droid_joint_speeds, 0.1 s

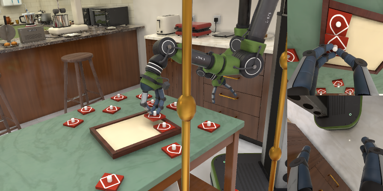R joints 48 -7 68 -32 -111 -56, 128 -356 610, -29 33 -90, 96 9 -28, 126, tips 0 -75 146, 12 74 147, -12 74 147. L joints 16 10 102 -17 -76 -156, 548 393 879, -1 1 -100, 74 67 0, 2, tips 0 11 145, 12 -12 147, -12 -5 145. Torso joints 628. Base. Camera 480 1286 1293, 10 -93 -36, -99 -8 -7

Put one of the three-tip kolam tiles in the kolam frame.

[0.00, 0.00, 0.00, 0.00, 0.00, 0.00, 0.00, 0.000, 0.000, 0.000, 0.000, 0.000, 0.000, 0.000, 0.000, 0.000, -0.01, 0.00, -0.03, 0.00, 0.03, 0.00, 1.00, 0.000, 0.000, 0.000, 0.000, 0.000, 0.000, 0.000, 0.000, 0.000, 0.000, 0.000, 0.000, 0.00]
